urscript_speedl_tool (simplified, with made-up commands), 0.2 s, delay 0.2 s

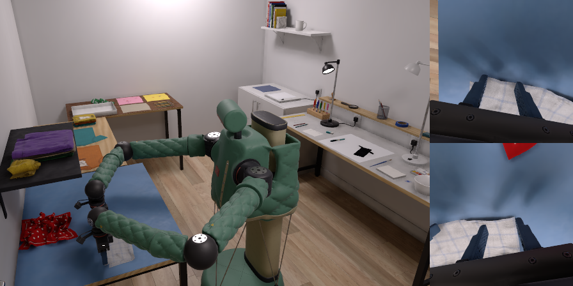R -546 1014 1334, -2 100 -1, -41 0 91, 50. L -484 1048 1169, -2 100 -1, -42 0 91, 50. Base. Camera 1065, 0 40 92, 100 0 0

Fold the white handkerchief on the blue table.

right: speedl(in_tool([0.000, 0.000, 0.000, 0.00, 0.00, 0.00]), a=5)
right: rq_move(139)
left: speedl(in_tool([-0.001, -0.001, 0.007, 0.00, 0.00, 0.00]), a=5)
left: rq_move(140)
set_base([0.000, 0.000, 0.00])
